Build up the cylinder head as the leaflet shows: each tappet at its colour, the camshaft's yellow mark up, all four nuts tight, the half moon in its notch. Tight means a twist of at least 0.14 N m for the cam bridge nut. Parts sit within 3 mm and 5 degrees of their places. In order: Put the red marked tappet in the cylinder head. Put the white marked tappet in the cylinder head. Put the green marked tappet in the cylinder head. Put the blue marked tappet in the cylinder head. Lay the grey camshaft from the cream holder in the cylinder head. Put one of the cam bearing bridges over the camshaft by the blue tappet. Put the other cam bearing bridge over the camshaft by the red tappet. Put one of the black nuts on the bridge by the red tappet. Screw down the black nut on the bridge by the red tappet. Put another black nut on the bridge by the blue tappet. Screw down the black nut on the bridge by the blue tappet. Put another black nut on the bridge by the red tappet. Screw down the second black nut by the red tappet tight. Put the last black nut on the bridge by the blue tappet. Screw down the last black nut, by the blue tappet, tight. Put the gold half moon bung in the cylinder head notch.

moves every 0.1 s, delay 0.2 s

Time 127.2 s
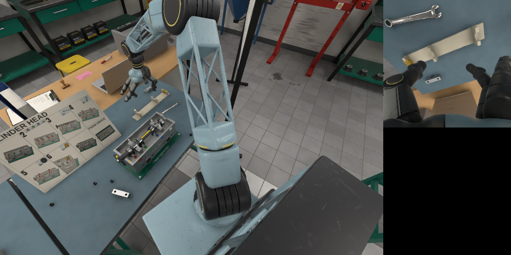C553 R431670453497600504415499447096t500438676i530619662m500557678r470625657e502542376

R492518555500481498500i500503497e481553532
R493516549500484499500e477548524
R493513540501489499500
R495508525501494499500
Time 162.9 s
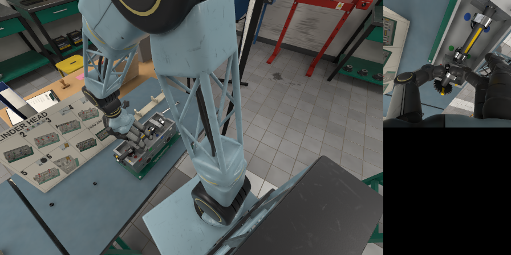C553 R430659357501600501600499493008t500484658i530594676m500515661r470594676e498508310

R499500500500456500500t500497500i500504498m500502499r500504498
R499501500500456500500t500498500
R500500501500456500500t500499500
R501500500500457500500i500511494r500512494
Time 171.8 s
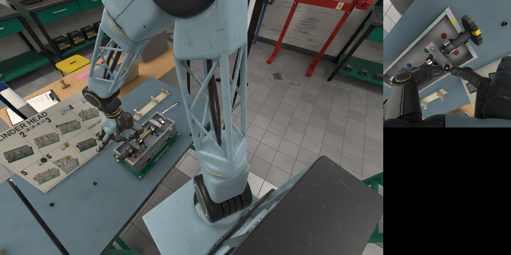C553 R430660357500600500409501459012t500482657i530622659m500517660r470624657e506510322

R500500500500491500500
hold
hold
R500500500500501500500t500502501i500502498m500498500
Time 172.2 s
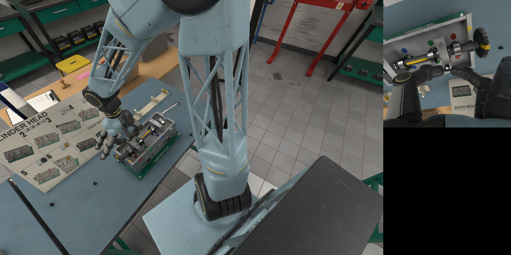C553 R430660357500600500420501440012t500482657i530622659m500517660r470624657e507510324

R500499499500502500500t500505501m500495500
R501499499500502500500t500505500m500495500
R501500499500505500500t500505500i500503497m500495500
R500500500500520500500t500500499m500498499
R500500500500535500500t500502498i500502498m500495497r500498502
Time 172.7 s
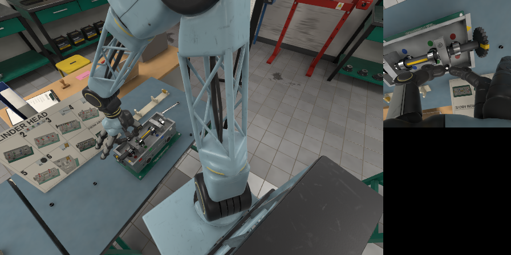C553 R430660357500600500419501442006t500485659i530621660m500514661r470624657e507510323

R500500500500544500500t500504496i500498501m500491494r500493506
R500500500500545500500t500505496i500495504m500490494
R500500500500545500500i500493505r500492506
R501500500500545500500t500506497i500495504m500489494r500492506
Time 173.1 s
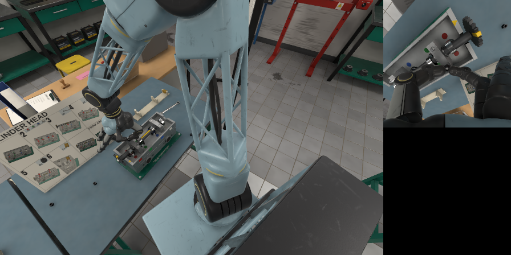C553 R430660357501600500402501480006t500485658i530619662m500514661r470622659e505509321

R501500500500545500500i500497502r500492506
R501500500500545500500r500492505
R501500500500545500500r500492505
R501500500500545500500i500501499r500492505
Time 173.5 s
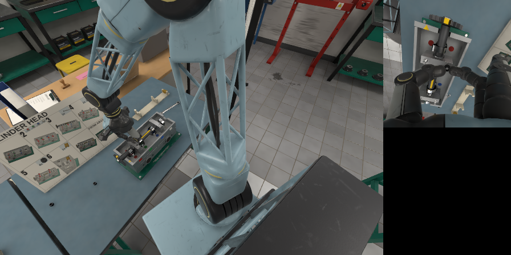C553 R430660357501600500414501552006t500485658i530607671m500514661r470611668e503509318

R501500500501545500500r500492505
R501500500501545500500
R501500499500545500500
R501500499500545500500
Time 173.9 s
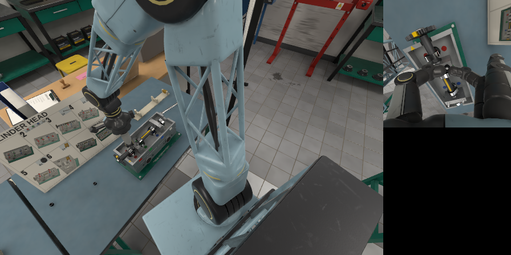C553 R430660357501600500456500590005t500485658i530604673m500514661r470602673e501509316

R501500499500545500500
R501500499500545500500
R501500499500545500500
R501500499500545500500
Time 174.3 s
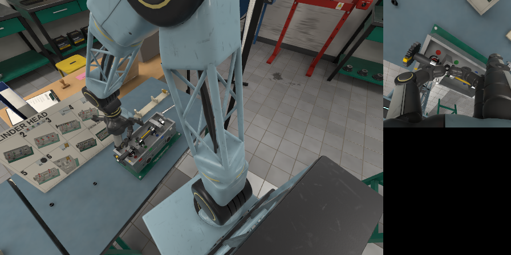C553 R430660357501600500520500598005t500485658i530603674m500514661r470599675e500509313

R501500499500545500500
R501500499500545500500
R501500499500545500500
R501500499500544500500
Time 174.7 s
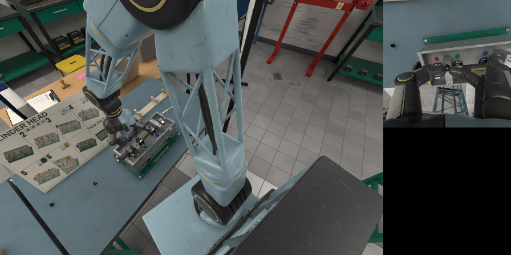C553 R430660357500600500581500558005t500485658i530603674m500514661r470599675e498508311

R500500498500544499500
R500500498500543499500
R500500498500543500500
R500500499500534500500
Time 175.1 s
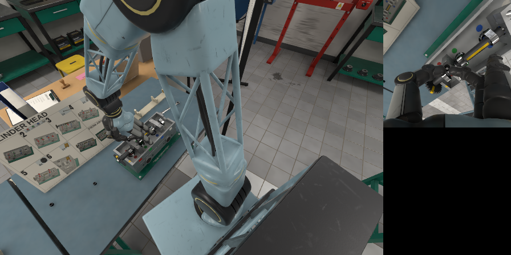C553 R430660357501600500600499498005t500485658i530603674m500514661r470599675e497508309

R500500499500517500500
hold
hold
R500500499500500500500t500504498i500504498m500491495
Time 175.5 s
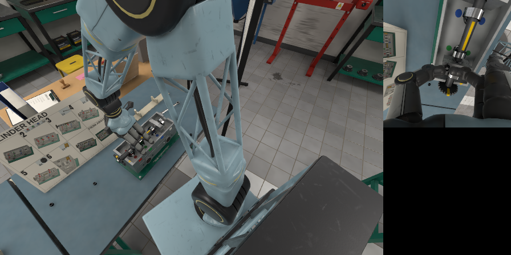C553 R430660357501600500592500460005t500485658i530603674m500514661r470599675e497508308

R500500499500498500500t500501499i500502499m500497498
R500500499500483500500t500499500i500499500m500501500
R500500499500466500500i500498501
R500500499500457500500t500499500m500502500e505500507
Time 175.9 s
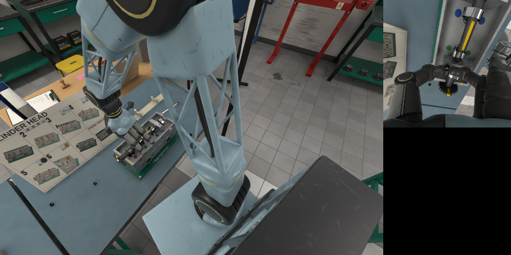C553 R430660357500600500593500462006t500485658i530605672m500513661r470599675e497508308

R500500500500456500500t500498500i500497502
R500500501500456500500t500497500i500501500m500503500r500503498
R500500500500456500500i500511493m500502500r500512492
R500500500500456500500i500515490r500516490
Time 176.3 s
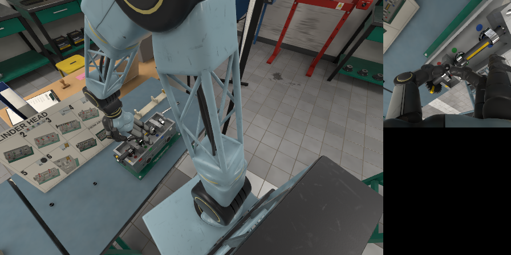C553 R430660357500600500598499522009t500483658i530602674m500515661r470599675e498508310

R501500500500456500500i500510493r500516489
R500500500500457500500i500512491m500500499r500513490
R500500500500457500500r500509492
R500500500500456500500i500509493r500506495
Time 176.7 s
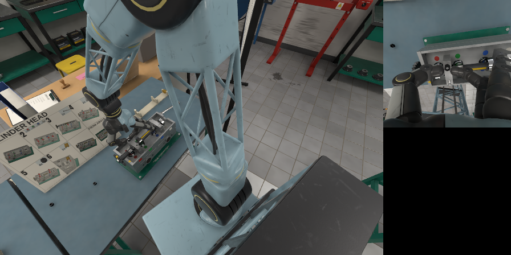C553 R430660357501600501565499576012t500481658i530613667m500517661r470616664e499509312

R501500500500456500500r500504497
R501500500500457500500i500504496
R500500500499457500500
R500500500499456500500i500502498
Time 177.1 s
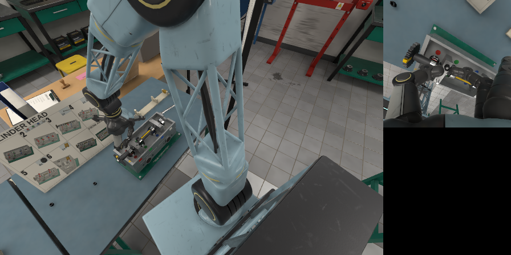C553 R430660357500600501499499600012t500481658i530623659m500517660r470625657e500509314

R500500500500455500500
R500500500500455500500
R500500500500455500500e506501508
R501500500500455500500
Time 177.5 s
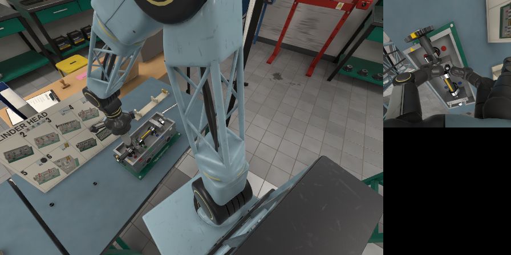C553 R430660357500600500445500584012t500481658i530624657m500517660r470625657e501509316

R501499500500455500500
R500499500500454500500
R500500500500454500500
R500501500500455500500
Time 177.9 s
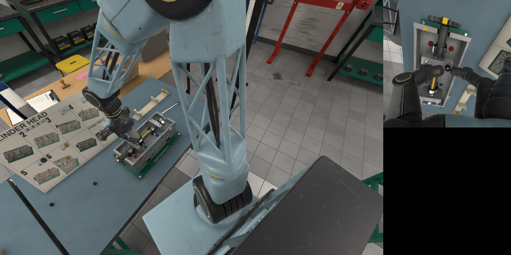C553 R430660357500600500403500524012t500481658i530624657m500517660r470625657e504509319

R500500500500455500500
R500500501500455500500
R501500500500459500500e506502512
R500500500500475499500
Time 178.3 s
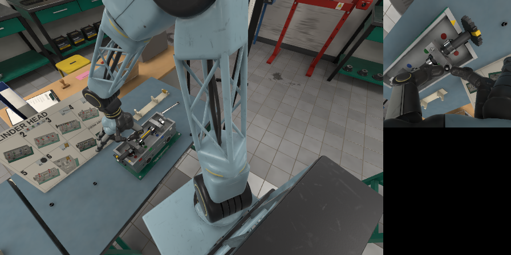C553 R430660357500600501406500467012t500481658i530624657m500517660r470625657e505509321

hold
R499500500500499500500
hold
R501500500
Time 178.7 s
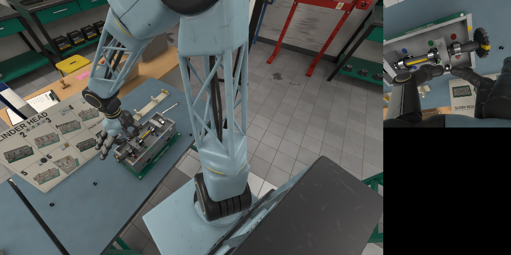C553 R430660357501600501420501440012t500481658i530624657m500517660r470625657e507510324

Rt500502500m500498500
R500500499500501500500t500505500m500495500
R500500500500502500500
R500500500500502500500t500505500m500495500
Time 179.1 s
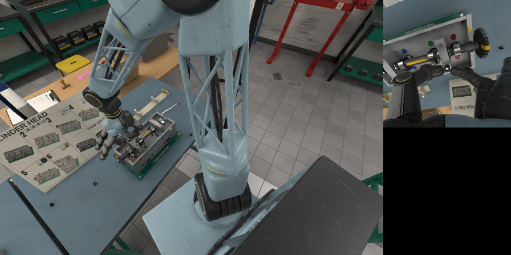C553 R430660357500600501420501440009t500483658i530624657m500515660r470625657e507510324

R500500500500506500500t500500499m500499499
R500500500500521500500t500502498i500498502m500496498r500498502
R500500500500537500500t500504496i500493506m500492495r500494506
R500500500500544500500t500505496m500490494r500493506
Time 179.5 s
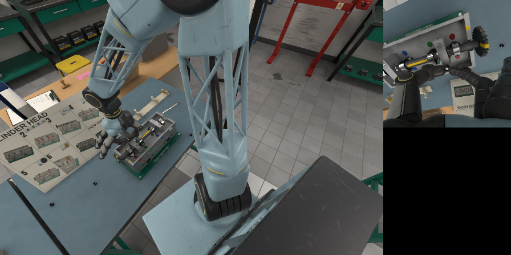C553 R430660357501600501415501447006t500484659i530624657m500514660r470625657e507510324

R500500500500545500500i500492506r500493506
R500499500500545500500t500506497i500492506r500492506
R501499500500545500500i500492506r500492506
R501499500500545500500i500492505m500490495r500492506
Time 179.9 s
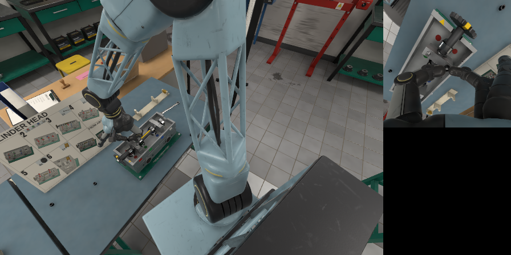C553 R430660357501600500400501507006t500485658i530616664m500513660r470617663e504510321

R501500500500545500500i500492505r500492505
R501500500501545500500i500492505r500495503
R501500500501545500500i500492505
R501500500500545500500i500493504m500489494r500497502
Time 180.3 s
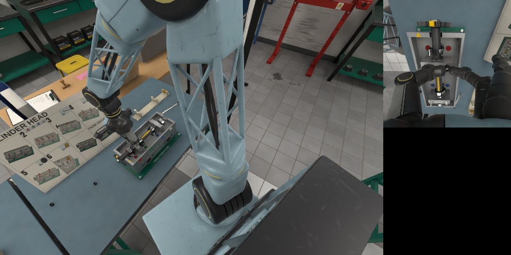C553 R430660357501600500425501566006t500485658i530606671m500514660r470607671e502509318

R501500499500545500500
R501500499500545500500
R501500499500545500500
R501500499500545500500
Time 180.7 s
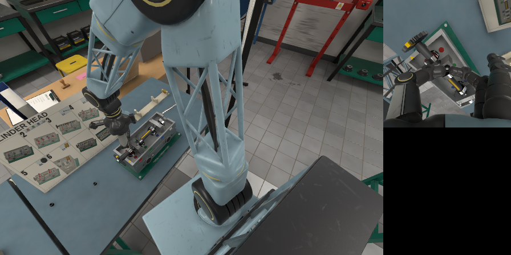C553 R430660357501600500482500598006t500485658i530599675m500514660r470604673e501509315

R501500499500545500500
R501500499500545500500
R501500499500545500500
R501500498500545500500
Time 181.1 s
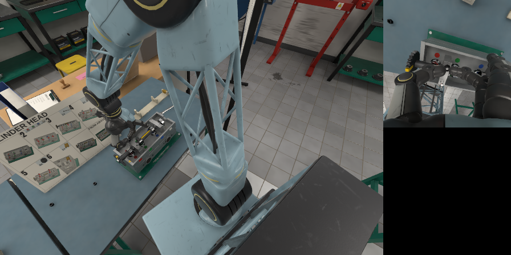C553 R430660357500600500546500589006t500485658i530598675m500514660r470603673e499509313

R501500498500545499500
R501500498500545499500
R500500498500545500500
R500500498500545500500
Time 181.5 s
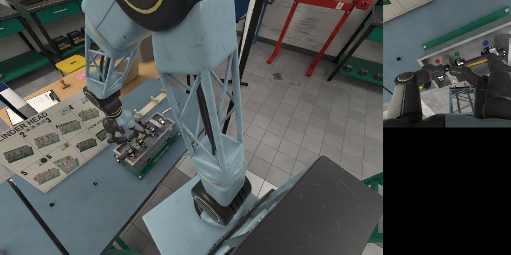C553 R430660357501600500594499535005t500485658i530598675m500514660r470603673e498509311

R500500498500545500500
R500500498500544499500
R500500498500530500500
R500500499500512500500
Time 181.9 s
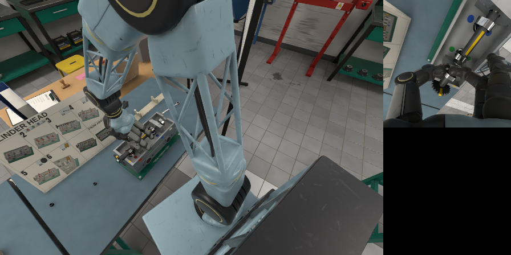C553 R430660357500600500598500478005t500485658i530598675m500514660r470603673e497508309

R500500499500502500500
hold
Rt500504497i500499500m500491495r500501499
Rt500502499m500496498r500501500
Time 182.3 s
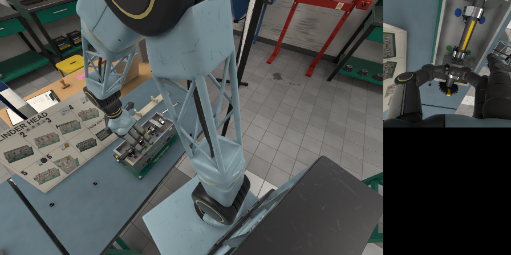C553 R430660357500600500591500460006t500485658i530597675m500514660r470603673e496508308

Rt500499500i500501500m500501500r500501500
R500500499500486500500i500501500r500499500
R500500499500469500500e504501505
R500500500500459500500t500498500m500502500r500502499
R500500500500456500500t500497500m500503500
R500500500500456500500t500497500i500505497m500502500r500509494
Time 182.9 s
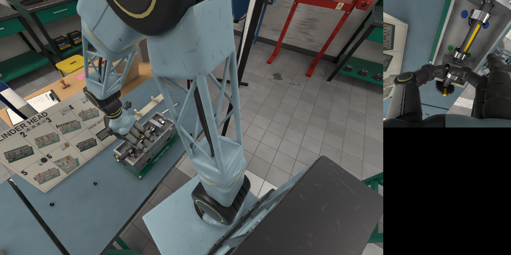C553 R430660357500600500599500487007t500484658i530599675m500515660r470598676e497509310

R500500500500456500500i500514491r500514490
R501499500500456500500i500516490
R501499500500456500500i500516489r500518487
R500500500500457500500i500513490r500516487
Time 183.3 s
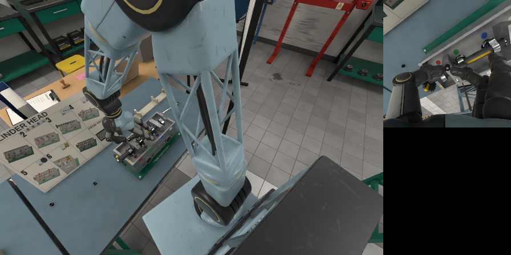C553 R430660357501600500591499541012t500481658i530604672m500517660r470604672e498509311

R500500500500457500500i500509493r500512490
R500500500500457500500i500506495r500509492
R500500499500456500500r500506494
R500500500500456500500r500503497
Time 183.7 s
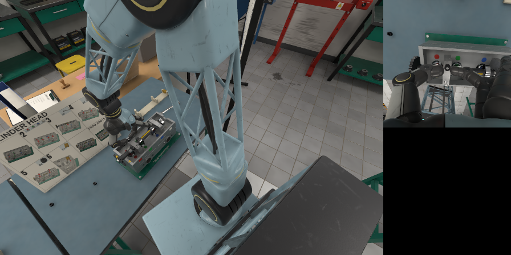C553 R430660357501600500549499587012t500481658i530622659m500517660r470618663e499509312

R500500500499457500500r500505496e505501508
R501500500499456500500i500501499r500505496
R501500501500455500500
R500500500500455500500
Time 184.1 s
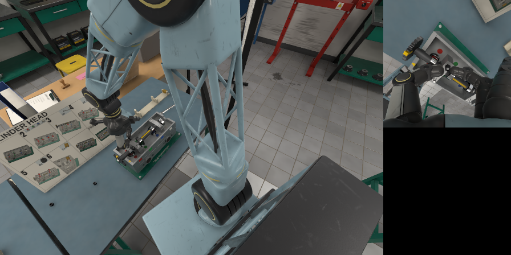C553 R430660357501600500487500599012t500481658i530624658m500517660r470620661e501509315

R500500500500455500500i500502498
R500500501500455500500
R500500500500455500500
R500500499500455500500
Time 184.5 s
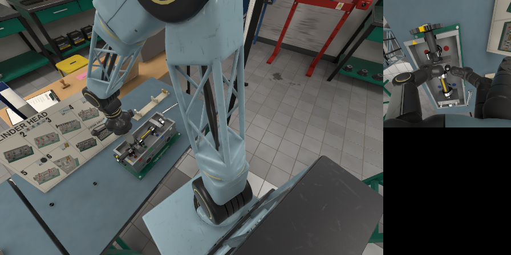C553 R430660357501600500423500564012t500481658i530623658m500517660r470624657e503509317

R501500500500455500500
R501500500499455500500e506501511
R500500500499454500500
R500500501500454500500
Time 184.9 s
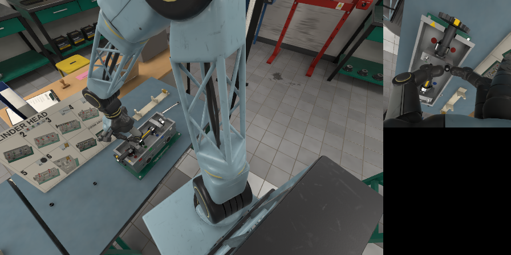C553 R430660357500600501400500504012t500481658i530623659m500517660r470625657e504509320

R500500500500457500500
R500500500500472500500
R500500501500489500500
R500500500
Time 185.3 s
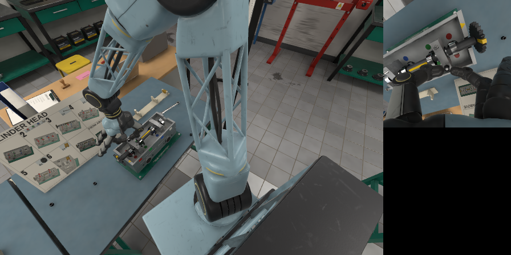C553 R430660357500600500417500444012t500481658i530623659m500517660r470625657e506510324

hold
Rt500502500i500502498m500498500
Rt500505500m500495500
R500500500500501500500m500495500
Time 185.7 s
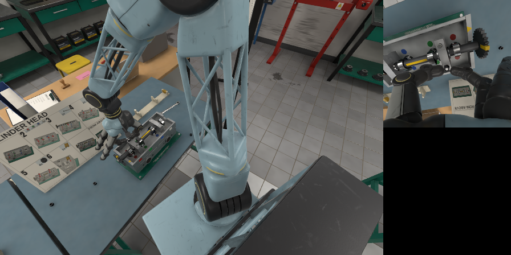C553 R430660357500600500420500440012t500481658i530623659m500517660r470625657e506510324

R500500501500502500500t500505500m500495500
R500500501500504500500t500500499m500498499
R500500501500519500500t500502498i500501499m500495497r500498501
R500500500500536500500t500504496i500497503m500491494r500494505
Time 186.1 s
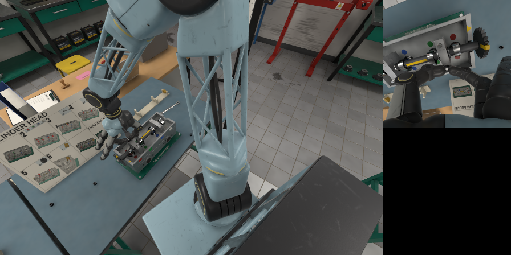C553 R430660357500600500418500442006t500485659i530622659m500513661r470625657e506510323

R500500500500545500500t500505496i500493506m500489494r500493506
R500500500500546500500i500491507m500490494r500492506
R500500500500545500500t500506497i500491506m500489495r500492506
R501500500500545500500i500494505r500492506
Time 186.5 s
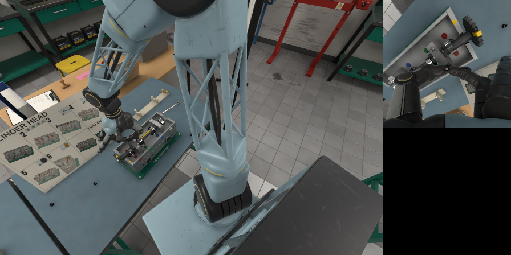C553 R430660357500600500402500481006t500484658i530619662m500513660r470620661e505510321

R501500500500545500500i500494504r500492505
R501500500500545500500i500492505m500489494r500492505
R501500500500545500500i500494504r500492505
R501500500500545500500i500496502r500492505
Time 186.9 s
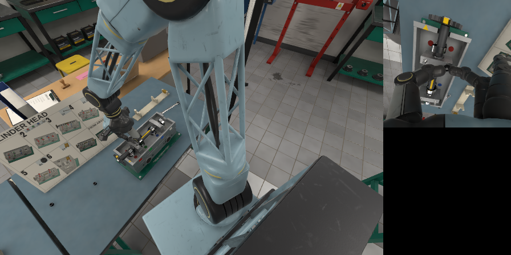C553 R430660357500600500411500545005t500485658i530609669m500513661r470610668e503509318

R501500500500545500500
R501500500500545500500
R501500499500545500500i500497501
R501500499500545499500
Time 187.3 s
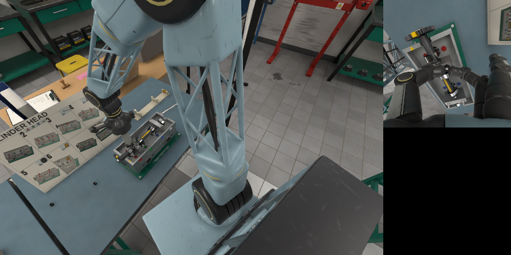C553 R430660357500600500464500593005t500485658i530602673m500513661r470600675e501509315

R501500499500545499500i500496502
R501500499500545500500i500495502
R501500499501545500500
R500500499500545500500
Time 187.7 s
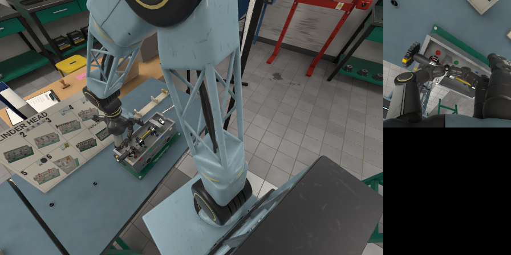C553 R430660357501600500529500596005t500485658i530599675m500513661r470599675e499509313

R500500499500545500500
R500500499500545500500
R500500499500545500500
R500500499500545500500
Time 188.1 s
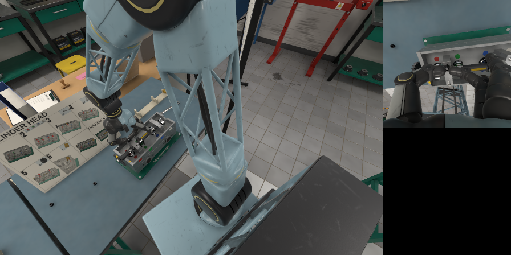C553 R430660357500600500581500558005t500485658i530595676m500513661r470599675e498509311

R500500499500545500500e499501499
R499500499500544499500
R499500499500544499500
R499500499500532500500
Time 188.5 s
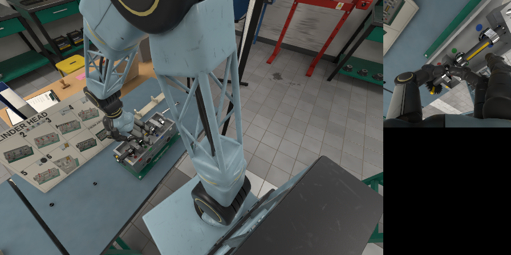C553 R430660357500600500600500496005t500485658i530595676m500513661r470599675e497509310

hold
R499500499500503500500
hold
hold
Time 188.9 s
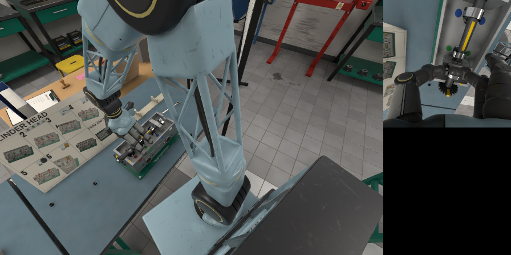C553 R430660357500600500592500460005t500485658i530595676m500513661r470599675e496508309

R500500500500500500500
hold
hold
hold
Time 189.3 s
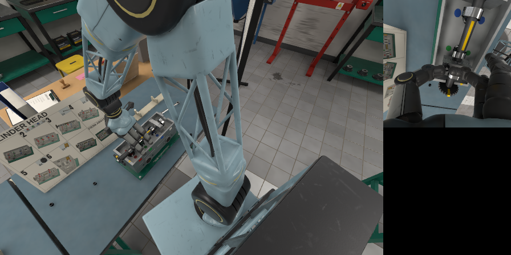C553 R430660357501600500591500459005t500485658i530595676m500513661r470599675e497508309

hold
R499500499t500503498m500494497
R499500499500497500500t500499500m500499500
R499500499500482500500m500501500
R499500499500466500500
R500500500500458500500t500498500m500501500
R500500501500456500500t500498500m500501500
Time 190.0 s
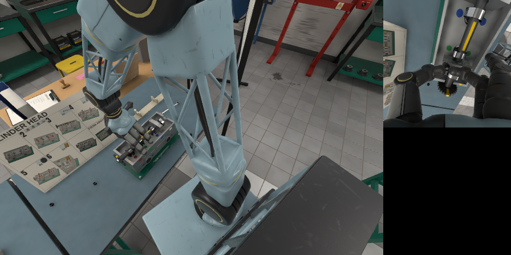C553 R430660357501600500595500469006t500484658i530595676m500514661r470599675e497508309

R500500500500456500500t500497500m500503499
R500500500500457500500
R500500500500457500500i500504498m500502500r500503498
R500500500500456500500i500515492r500514491
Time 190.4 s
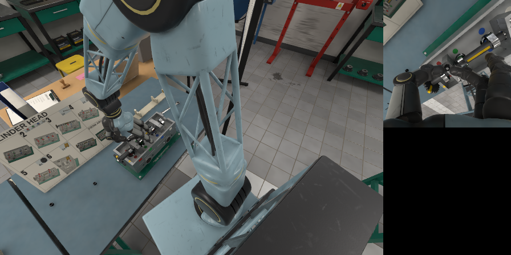C553 R430660357501600501595499530010t500482658i530595676m500516661r470599675e498509311

R500500500499456500500i500520488m500499500r500516490
R501500500499457500500i500519488r500516489
R501500500500457500500i500515489r500513490
R500500500500456500500i500510493
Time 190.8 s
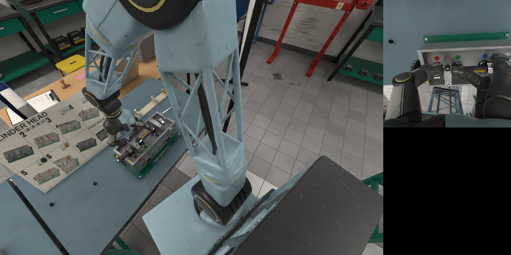C553 R430660357501600500559499581013t500481658i530608669m500517661r470610668e499509312

R500500500500456500500i500506495r500506495
R500500500500457500500e505501508
R500500500500456500500
R501500500499455500500
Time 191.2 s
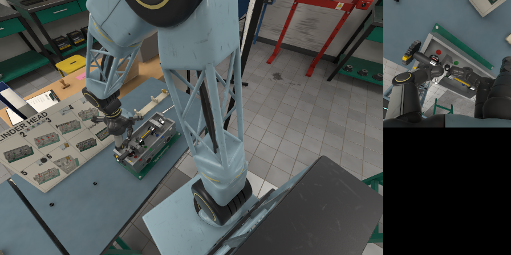C553 R430660357501600501491500600013t500481658i530624658m500517660r470624658e500509315

R500500500499455500500
R500500500500455500500
R500500500500455500500
R501500500500455500500
